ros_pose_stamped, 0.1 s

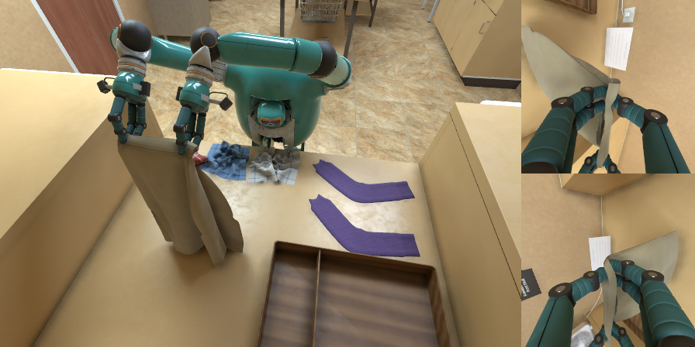R 626 -242 464, 76 3 -65, -64 -4 -76, 0, tips 0 -8 143, 12 7 145, -12 8 145. L 630 -95 458, 77 -8 -63, 64 4 77, 1, tips 0 10 144, 12 -9 146, -12 -8 145. Base. Camera 1009 183 878, -62 -17 -77, -21 98 -5
right_pose: {position: {x: 0.6258, y: -0.2423, z: 0.4638}, orientation: {x: -0.659, y: 0.623, z: -0.296, w: 0.300}}
right_gripper: {position: 0.0000}
right_thumb: {thumb_x: 0.0000, thumb_y: -0.0081, thumb_z: 0.1427}
right_index: {index_x: 0.0115, index_y: 0.0067, index_z: 0.1448}
right_middle: {middle_x: -0.0115, middle_y: 0.0081, middle_z: 0.1451}
left_pose: {position: {x: 0.6297, y: -0.0945, z: 0.4583}, orientation: {x: 0.639, y: 0.639, z: 0.268, w: 0.334}}
left_gripper: {position: 0.0006}
left_thumb: {thumb_x: 0.0000, thumb_y: 0.0095, thumb_z: 0.1439}
left_index: {index_x: 0.0115, index_y: -0.0086, index_z: 0.1456}
left_middle: {middle_x: -0.0115, middle_y: -0.0078, middle_z: 0.1454}
base: {forward: 0.0000, left: 0.0000, turn_left: 0.000}

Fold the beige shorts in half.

right_pose: {position: {x: 0.6255, y: -0.2424, z: 0.4642}, orientation: {x: -0.659, y: 0.623, z: -0.296, w: 0.300}}
right_gripper: {position: 0.0002}
right_thumb: {thumb_x: 0.0000, thumb_y: 0.0079, thumb_z: 0.1338}
right_index: {index_x: 0.0115, index_y: -0.0062, index_z: 0.1387}
right_middle: {middle_x: -0.0115, middle_y: -0.0061, middle_z: 0.1382}
left_pose: {position: {x: 0.6294, y: -0.0943, z: 0.4589}, orientation: {x: 0.638, y: 0.639, z: 0.269, w: 0.335}}
left_gripper: {position: 0.0000}
left_thumb: {thumb_x: 0.0000, thumb_y: -0.0093, thumb_z: 0.1338}
left_index: {index_x: 0.0115, index_y: 0.0061, index_z: 0.1383}
left_middle: {middle_x: -0.0115, middle_y: 0.0061, middle_z: 0.1389}
